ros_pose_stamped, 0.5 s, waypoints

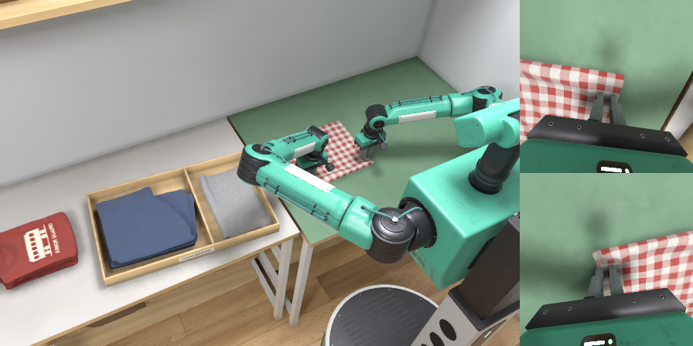R 576 -124 795, 0 0 -100, 1 100 0, 12. L 577 132 795, 0 0 -100, 1 100 0, 12. Base. Camera -338 843 2166, 57 -31 -76, -45 -89 3
right_pose: {position: {x: 0.5760, y: -0.1241, z: 0.7946}, orientation: {x: 0.005, y: 1.000, z: -0.001, w: 0.000}}
right_gripper: {position: 0.0123}
left_pose: {position: {x: 0.5769, y: 0.1320, z: 0.7947}, orientation: {x: -0.005, y: -1.000, z: 0.002, w: 0.002}}
left_gripper: {position: 0.0119}
base: {forward: 0.0000, left: 0.0000, turn_left: 0.000}

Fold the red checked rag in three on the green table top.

right_pose: {position: {x: 0.5620, y: -0.1234, z: 0.7916}, orientation: {x: 0.005, y: 1.000, z: -0.001, w: 0.000}}
right_gripper: {position: 0.0122}
left_pose: {position: {x: 0.5620, y: 0.1324, z: 0.7927}, orientation: {x: -0.006, y: -1.000, z: 0.002, w: 0.002}}
base: {forward: 0.0001, left: 0.0000, turn_left: 0.000}
